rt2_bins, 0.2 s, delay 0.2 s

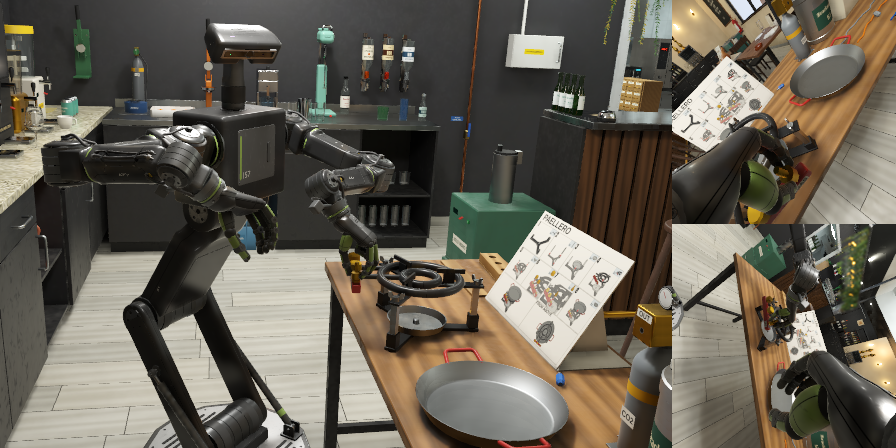R 404 -428 313, 42 2 -91, 15 98 9, 27, tips 15 26 125, 21 68 126, 4 68 125, -13 69 122, -27 70 109. L 453 -80 174, -2 -2 -100, -97 -24 2, 16, tips 15 -31 124, 24 -62 125, 6 -62 125, -10 -43 56, -22 -42 51. Base. Camera 1130 -1421 734, -46 84 -28, 87 49 5

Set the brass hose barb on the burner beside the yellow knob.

0 128 128 128 128 128 128 183 128 128 128 128 128 128 128 128 128 128 128 128 128 128 128 128 128 128 128 128 128 251 128 131 129 129 127 128 128 128 128 128 128 128 128 128 128 128 128 128
